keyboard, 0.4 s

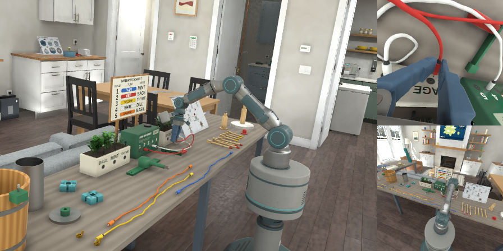R -25 694 2235, -11 98 -13, -40 -17 -90, 10. Base. Camera 743, 3 25 97, 99 -11 0

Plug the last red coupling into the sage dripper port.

> w2 x10
